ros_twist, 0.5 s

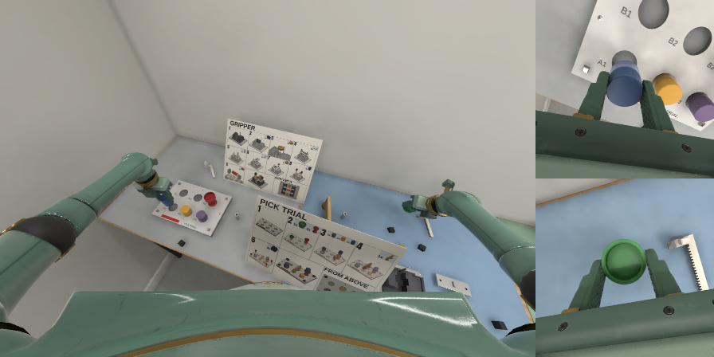R 446 -595 82, 43 -14 -89, -33 -94 -2, 48. L 475 425 97, 0 0 -100, -7 -100 0, 37. Base. Head 0 53. Camera 97 0 737, 60 0 -80, 0 -100 0

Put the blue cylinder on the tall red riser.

right_twist: {linear: {x: -0.014, y: 0.024, z: 0.090}, angular: {x: -0.01, y: -0.02, z: 0.30}}
right_gripper: {position: 0.037}
left_twist: {linear: {x: 0.002, y: -0.084, z: 0.048}, angular: {x: 0.00, y: 0.00, z: 0.00}}
left_gripper: {position: 0.027}
cmd_vel: {linear: {x: 0.000, y: 0.000}, angular: {z: 0.000}}
head: {pan: 0.00, tilt: 0.00}
